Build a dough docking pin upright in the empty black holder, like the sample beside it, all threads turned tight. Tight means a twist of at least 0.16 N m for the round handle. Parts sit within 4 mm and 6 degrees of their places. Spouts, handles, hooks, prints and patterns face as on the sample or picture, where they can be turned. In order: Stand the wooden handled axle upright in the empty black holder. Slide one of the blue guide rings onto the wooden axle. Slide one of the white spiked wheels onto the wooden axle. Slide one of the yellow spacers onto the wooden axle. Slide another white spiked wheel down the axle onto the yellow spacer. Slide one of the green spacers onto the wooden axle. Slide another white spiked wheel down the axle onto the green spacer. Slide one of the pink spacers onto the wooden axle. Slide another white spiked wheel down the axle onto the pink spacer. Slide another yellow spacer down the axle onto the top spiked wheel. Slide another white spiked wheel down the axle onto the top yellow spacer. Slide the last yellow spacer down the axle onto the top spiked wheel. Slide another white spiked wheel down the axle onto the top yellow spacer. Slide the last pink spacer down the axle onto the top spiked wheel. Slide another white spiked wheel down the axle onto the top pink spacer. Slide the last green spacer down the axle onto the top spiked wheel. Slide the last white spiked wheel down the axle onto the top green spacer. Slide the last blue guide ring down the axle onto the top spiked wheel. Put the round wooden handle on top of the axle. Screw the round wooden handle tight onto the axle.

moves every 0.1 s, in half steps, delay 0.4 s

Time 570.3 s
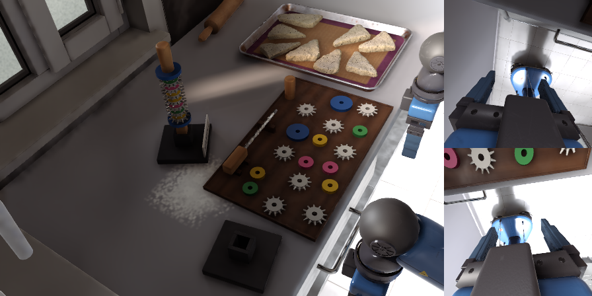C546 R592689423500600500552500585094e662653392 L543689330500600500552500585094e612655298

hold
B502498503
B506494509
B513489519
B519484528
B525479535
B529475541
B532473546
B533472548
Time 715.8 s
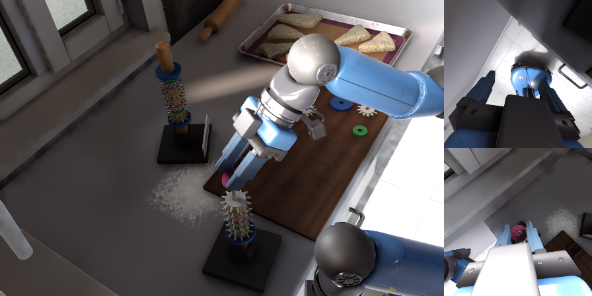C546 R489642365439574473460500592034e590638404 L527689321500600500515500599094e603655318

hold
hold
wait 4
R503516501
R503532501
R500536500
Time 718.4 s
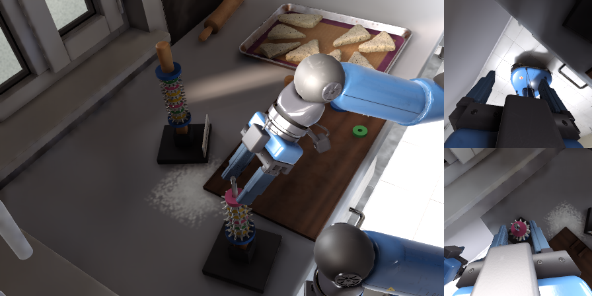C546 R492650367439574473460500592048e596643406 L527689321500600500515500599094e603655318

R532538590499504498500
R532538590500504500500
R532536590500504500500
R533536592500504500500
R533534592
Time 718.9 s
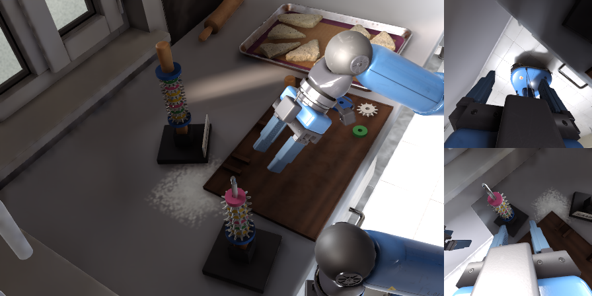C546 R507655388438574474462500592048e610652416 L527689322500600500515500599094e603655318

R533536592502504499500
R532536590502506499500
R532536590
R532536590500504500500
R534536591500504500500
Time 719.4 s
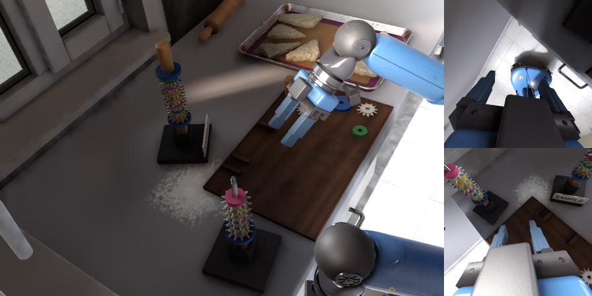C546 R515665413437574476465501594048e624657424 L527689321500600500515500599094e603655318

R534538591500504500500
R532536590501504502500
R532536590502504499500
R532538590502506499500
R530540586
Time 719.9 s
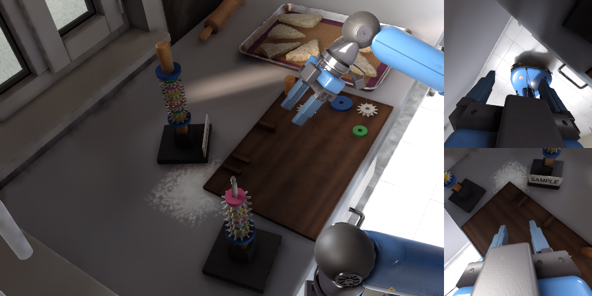C546 R524675439437574478468501595048e633658427 L527689321500600500515500599094e603655318

R525548571500504500500
R519552551
R511542528
R504528511
R501514502
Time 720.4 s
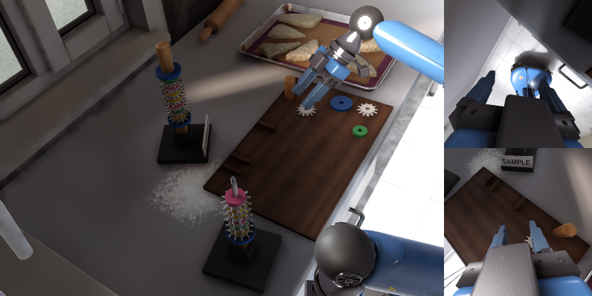C546 R533686464436574481472500596048e635658430 L527689321500600500515500599094e603655318

hold
hold
hold
R500512500
R500524500
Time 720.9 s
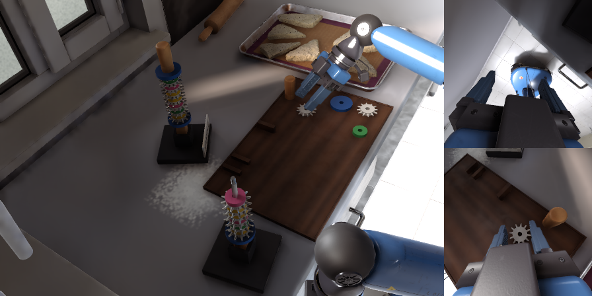C546 R536696471435574482473500596048e635658431 L527689322500600500515500599094e603655318

R500524500
R500516500
R500508500
hold
hold
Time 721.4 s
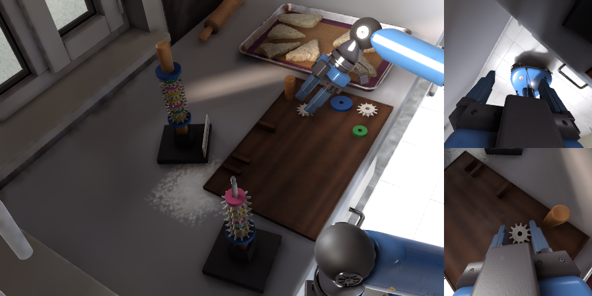C546 R536698471435574482473500596048e635658431 L527689322500600500515500599094e603655318

R502500499500500500460
R502500499500500500460
R500498500500500500460
hold
R500500500500500500460
R500500500500500500466
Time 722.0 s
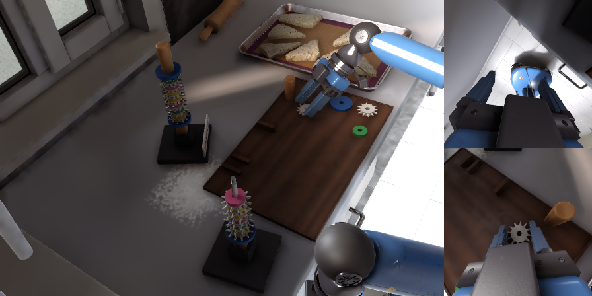C546 R536701471435574482473500596048e635658431 L527689321500600500515500599094e603655318

hold
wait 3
R499474498
R497448490
R485436465
R472436438500496500500
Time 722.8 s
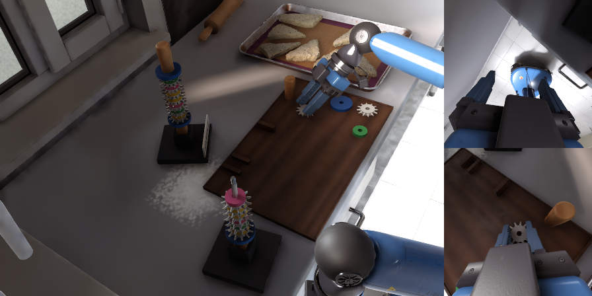C546 R536701471435574482473500596034e635658431 L527689321500600500515500599094e603655318

R465440421
R462444416500496500500
R461446414500496500500
R462448416498496501500
R462446416498494501500
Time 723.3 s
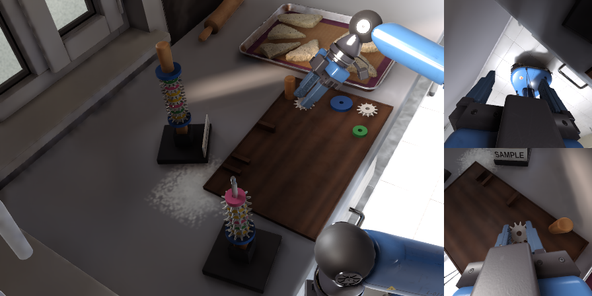C546 R533688464436574481472500596034e635658430 L527689322500600500515500599094e603655318

R462446416
R462448416500496500500
R461448414500496500500
R462448416498496501500
R462446416498496501500
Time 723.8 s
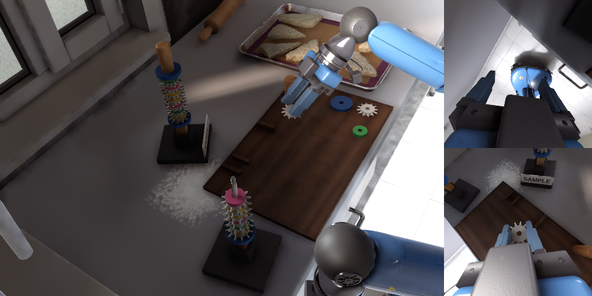C546 R522673440437574479469500595034e630658428 L527689322500600500515500599094e603655318

R462446416500496500500
R462448416500494500500
R462448416
R462446416500496500500
R461446414500496500500
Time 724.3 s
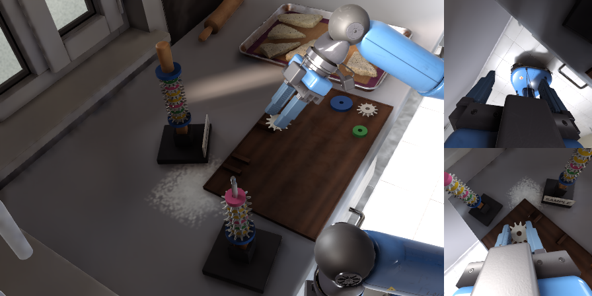C546 R511658416437574477466500594034e617655425 L527689321500600500515500599094e603655318

R463448413500496500500
R463452413498496501500
R461460414498496501500
R463478417
R468496426
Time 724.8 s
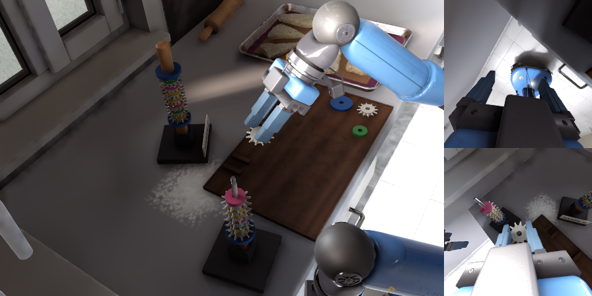C546 R501644392438575475462500593034e601647417 L527689322500600500515500599094e603655318

R478506448
R486506471
R496504489
hold
R501500502
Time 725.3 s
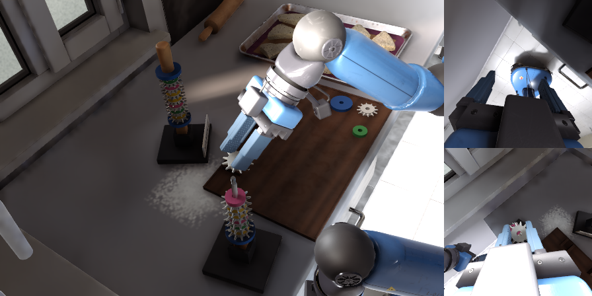C546 R491636369439574473460500592034e589638405 L527689321500600500515500599094e603655318

hold
R500500500
R500504500
R500508500
R501508502
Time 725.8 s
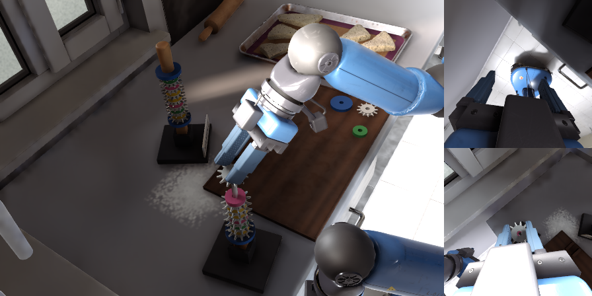C546 R489637365439574473460501592034e589636403 L527689322500600500515500599094e603655318

R501508502
R500508500
R500508500
R502510499
R502510499
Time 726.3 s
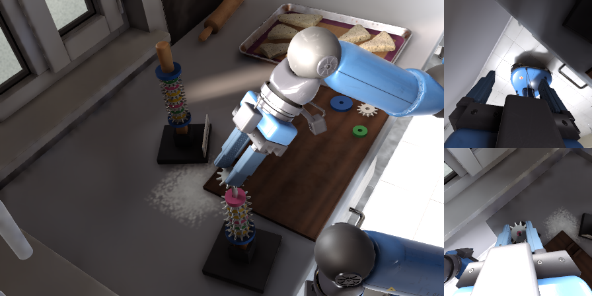C546 R489639365439574473460500592034e589637403 L527689321500600500515500599094e603655318

R500508500
R500508500
R501510502
R501508502
R500504500
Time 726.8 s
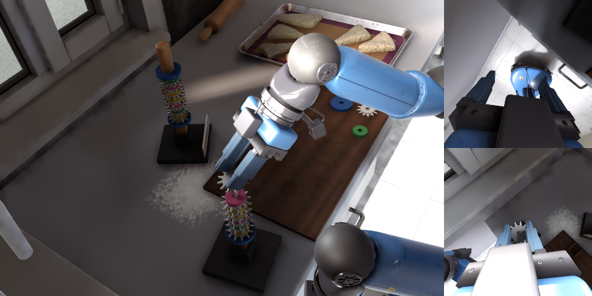C546 R489641365439574473460500592034e590638404 L527689321500600500515500599094e603655318

hold
hold
hold
R502512499
R502524499
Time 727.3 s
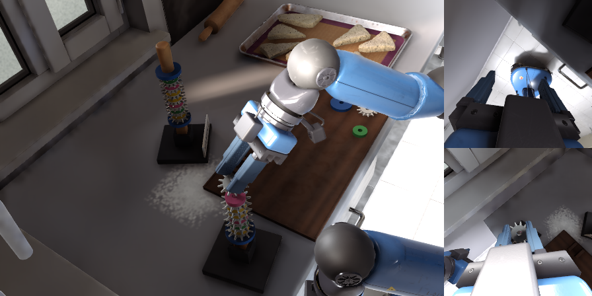C546 R489643365439574473460500592034e591639404 L527689321500600500515500599094e603655318

R501526502
R501522502
R500516500
R500510500500500500514
hold
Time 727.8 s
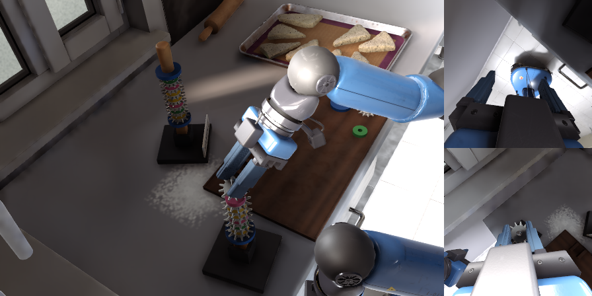C546 R489647365439574473460500592034e592639404 L527689321500600500515500599094e603655318

hold
hold
hold
hold
hold
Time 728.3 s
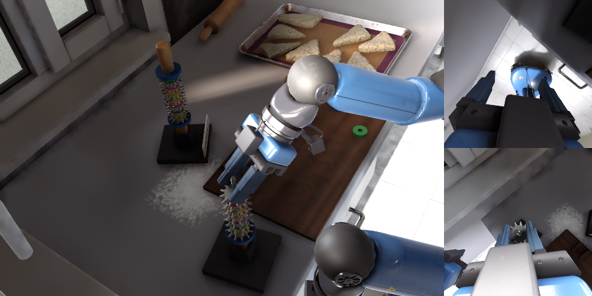C546 R489650365439574473460500592035e593640405 L527689321500600500515500599094e603655318

hold
R518484508
R540472519
R563484536500498500500
R579506552
R580524566500496500500
R573536574502492499500
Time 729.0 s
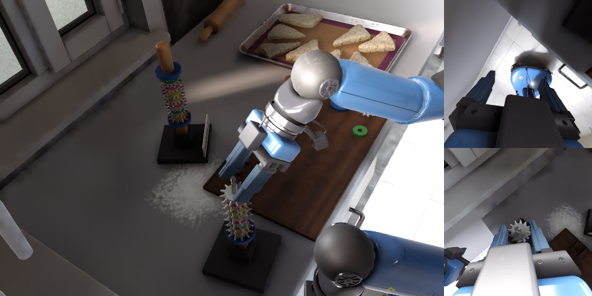C546 R491648366439574473460500592048e594641405 L527689321500600500515500599094e603655318

R567544575502492499500
R564546574500492500500
R566544573500492500500
R567544575500492500500
R567544575500492500500
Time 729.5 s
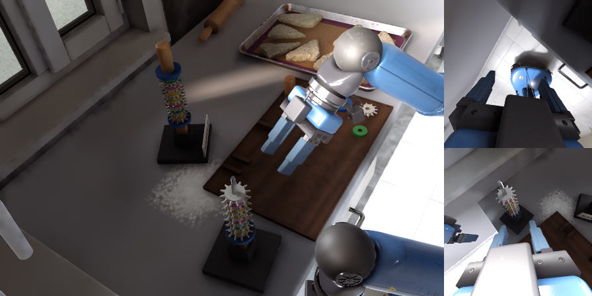C546 R511652383440574470456500590048e610651414 L527689322500600500515500599094e603655318

R567542575499494498500
R567542575502494499500
R566544573502492499500
R564544574500492500500
R564544574500494500500
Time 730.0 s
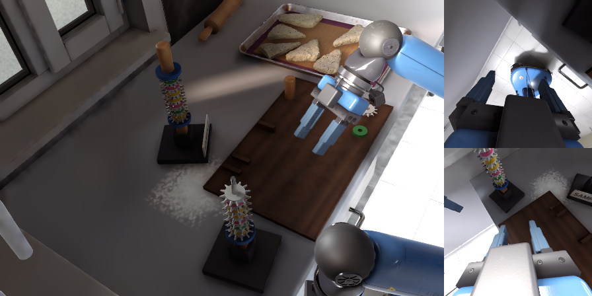C546 R530664404442574465449500586048e632658423 L527689321500600500515500599094e603655318

R566544573502494499500
R566544573502492499500
R564544574500492500500
R563548573501494497500
R552554560501494497500
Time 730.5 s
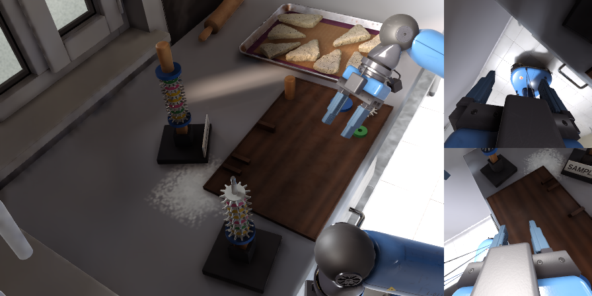C546 R548676425445574462443500582048e650659421 L527689321500600500515500599094e603655318

R540558547
R524550528502498499500
R510534510
R502516503
hold
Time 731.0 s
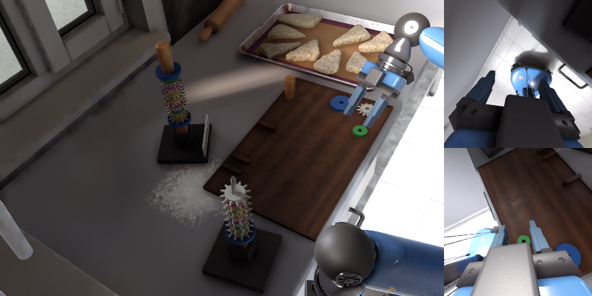C546 R564690443447574458438500578048e654658415 L527689321500600500515500599094e603655318

hold
hold
R499512498
R499524498
R500524500
R500516500
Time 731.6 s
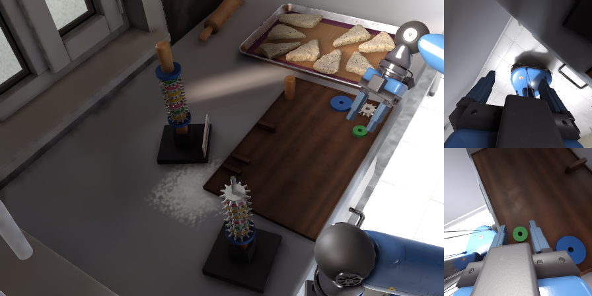C546 R567696446448574458437500578048e654658414 L527689321500600500515500599094e603655318

R500508500
hold
hold
R500500500500500500460
R500500500500500500460
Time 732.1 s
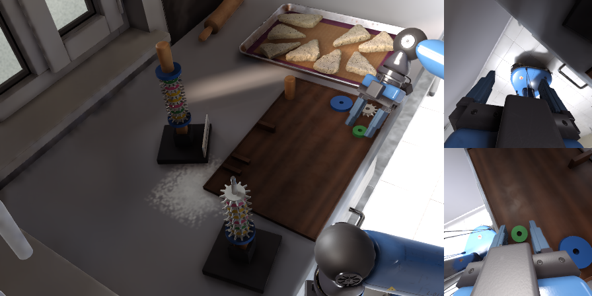C546 R566701446448574458438500578048e654658414 L527689321500600500515500599094e603655318

R500498500500500500460
R500498500500500500461
hold
hold
hold
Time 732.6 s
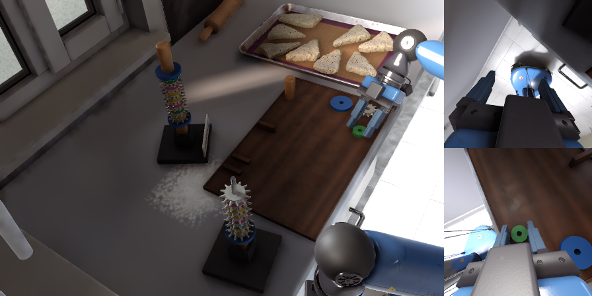C546 R566701446448574458438500578034e654658414 L527689321500600500515500599094e603655318

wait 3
R499474498
R494450494
R477438474500502500500
R456434454500504500500
R443440442498506501500
R437446436498506501500
R436448435498506501500
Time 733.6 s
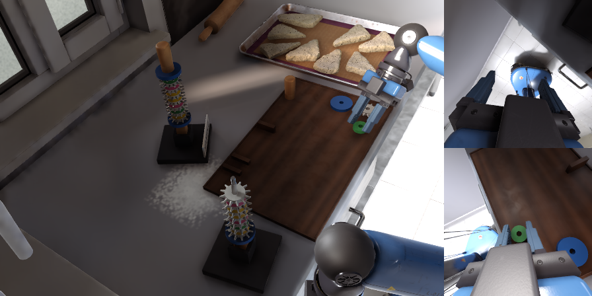C546 R566696445448575459438500578034e654658415 L527689322500600500515500599094e603655318

R437448436498506501500
R437448436500506500500
R436448435500506500500
R436448435498508501500
R438448434498508501500
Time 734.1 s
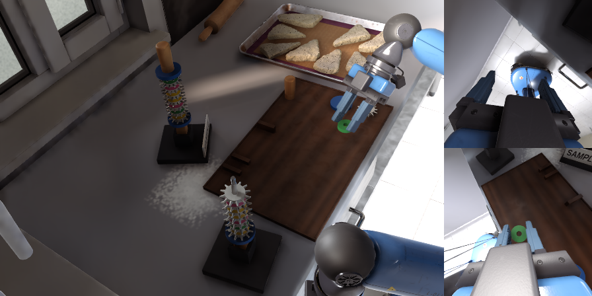C546 R551680429446575461442500581034e652659420 L527689321500600500515500599094e603655318

R438448434500506500500
R437448436500506500500
R437448436501506502500
R437448436501506502500
R439448435498506501500
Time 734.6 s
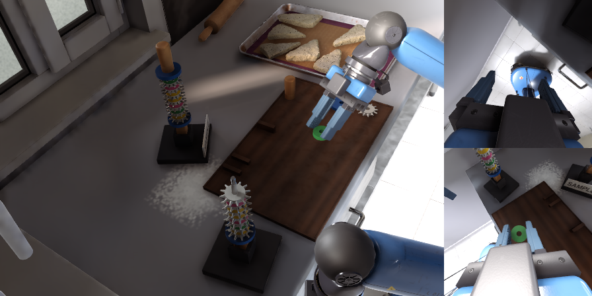C546 R533665411443574465448501585034e637659424 L527689322500600500515500599094e603655318

R439448435498506501500
R437448436500506500500
R436448435500508500500
R438452434500508500500
R438458434500506500500
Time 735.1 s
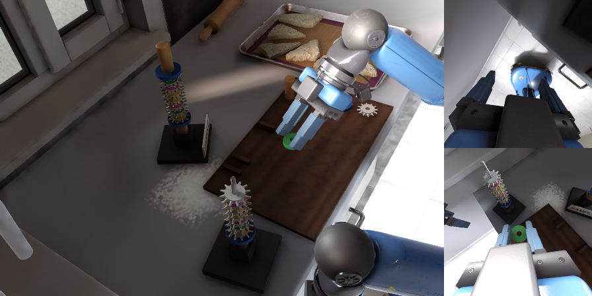C546 R515651393441574469453500588034e615654419 L527689321500600500515500599094e603655318

R440474437
R448492444
R463502461
R478506478
R492506493
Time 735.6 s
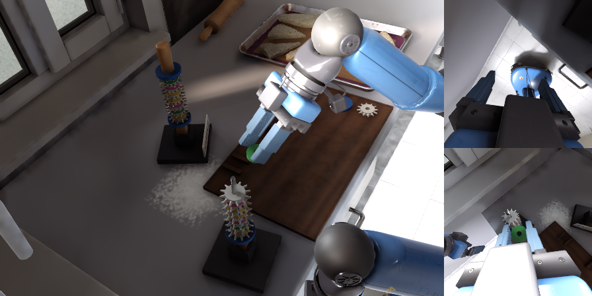C546 R498638374439575473459500591034e594642408 L527689321500600500515500599094e603655318

R500502500
hold
hold
hold
hold
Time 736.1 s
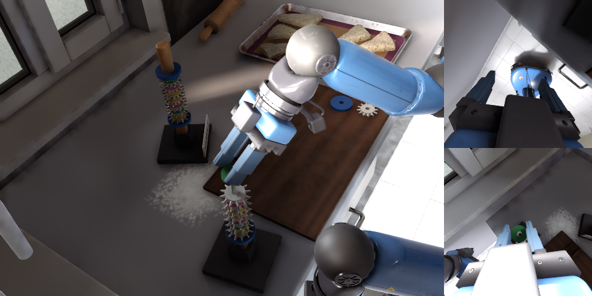C546 R488638365439575473459500591034e588636403 L527689321500600500515500599094e603655318

R501502502
R503504501
R503506501
R503508501
R501508502
R500508500
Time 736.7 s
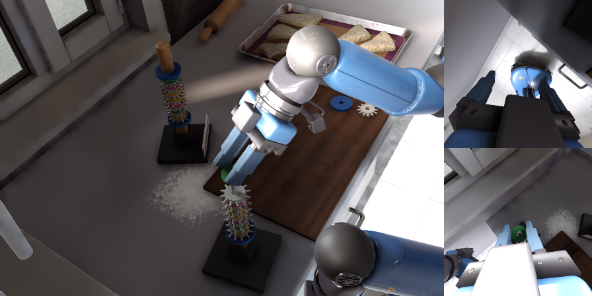C546 R489638365439575473459500591034e588636403 L527689321500600500515500599094e603655318

R500510500
R502510499
R502510499
R500510500
R500508500
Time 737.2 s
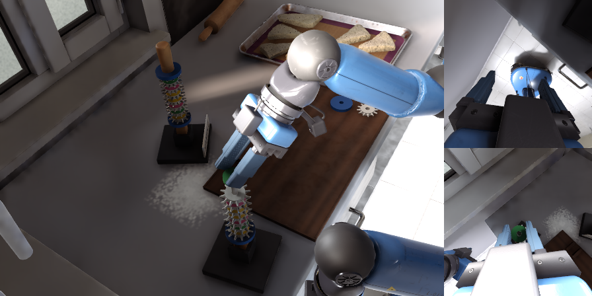C546 R489640365439575473459500591034e590637404 L527689321500600500515500599094e603655318

R501508502
R501506502
R500502500
hold
hold
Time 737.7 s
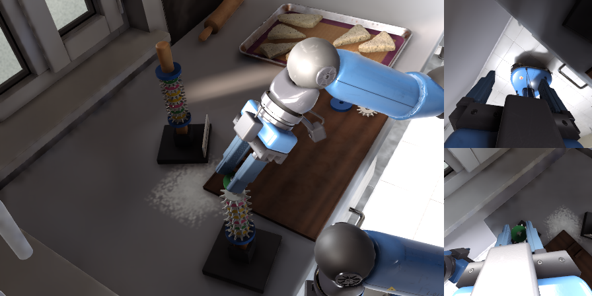C546 R489643365439575473459500591034e591638404 L527689321500600500515500599094e603655318

hold
R502512499
R502522499
R500520500
R501514502500500500514
R503508501
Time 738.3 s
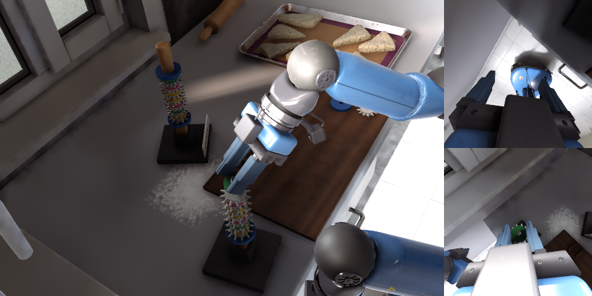C546 R489644365439575473459500591034e591639404 L527689321500600500515500599094e603655318

hold
hold
hold
hold
hold
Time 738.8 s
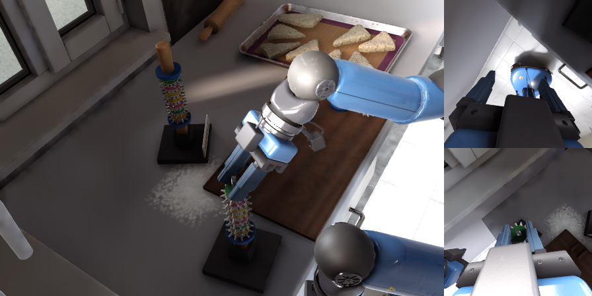C546 R489649365439575473459500591034e593640405 L527689321500600500515500599094e603655318

hold
R516484507
R537472518
R562482537
R576502554500498500500
R575518566500496500500
R569530574500496500500
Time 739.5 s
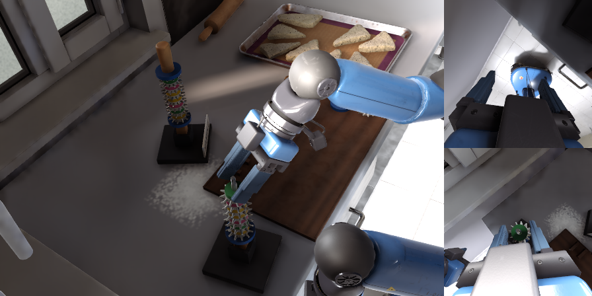C546 R490647366439574473459500591048e593641405 L527689321500600500515500599094e603655318

R563536577500494500500
R562538578500494500500
R562538578500496500500
R563536577500496500500
R563536577502494499500
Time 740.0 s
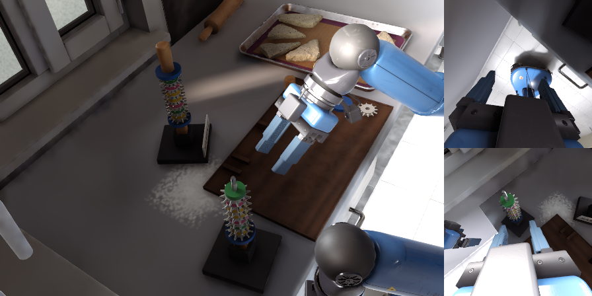C546 R509648381439574471458500591048e608651414 L527689321500600500515500599094e603655318

R562538578502494499500
R561538576499494498500
R561536576499496498500
R561536576502496499500
R561538576502494499500
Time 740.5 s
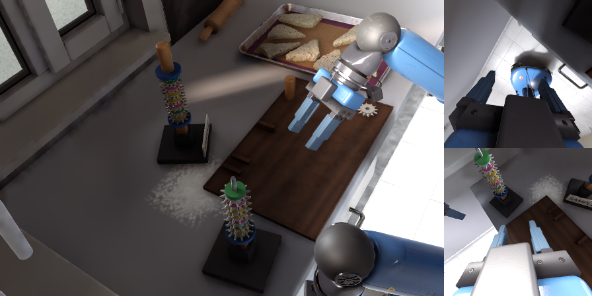C546 R526659403441574468453500588048e629658423 L527689321500600500515500599094e603655318

R562536578500494500500
R562536578500496500500
R561538576502496499500
R561538576502496499500
R560538579500496500500
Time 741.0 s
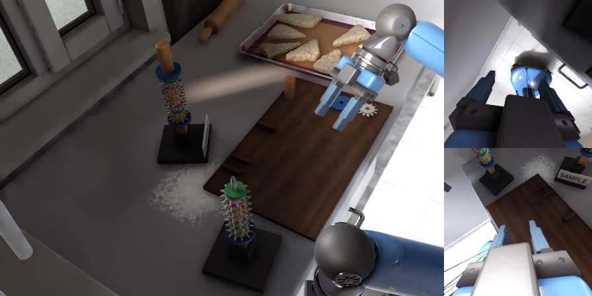C546 R543669424443574465448500585048e646659423 L527689321500600500515500599094e603655318

R560538579502494499500
R562540578501494497500
R558542575501496497500
R549548564502496499500
R536554549
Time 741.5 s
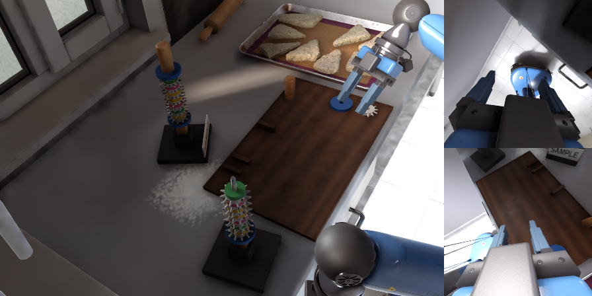C546 R560679446444574462444500583048e651659418 L527689321500600500515500599094e603655318

R520546528501498497500
R509532511
R502516503
R500504500
hold
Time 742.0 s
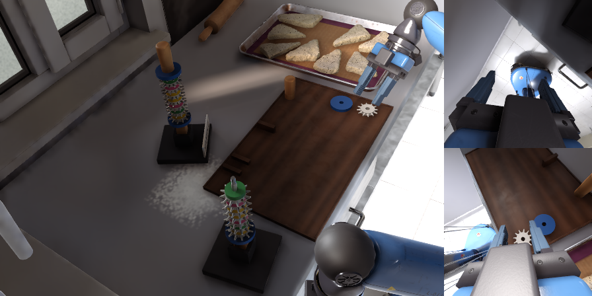C546 R574692464446574460441500580048e647659420 L527689322500600500515500599094e603655318

hold
R500512500
R500522500
R500522500
R501516502
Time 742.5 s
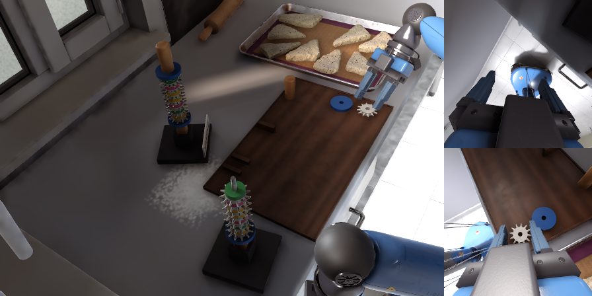C546 R575696465447574460440500580048e647659420 L527689321500600500515500599094e603655318

R501508502
R500502500
hold
R502500499500500500460
R500500500500500500460
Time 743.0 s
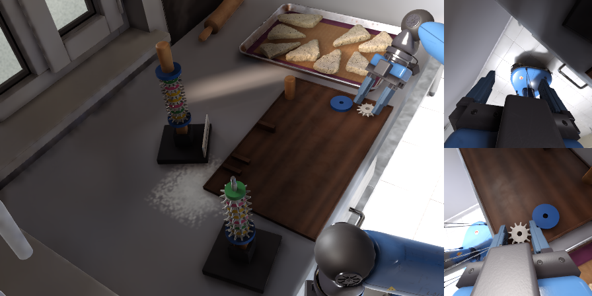C546 R576701466447574460440500580048e647659420 L527689321500600500515500599094e603655318

R500498500500500500460
hold
R500500500500500500460
R500500500500500500490
R500500500500500500490
R500500500500500500490
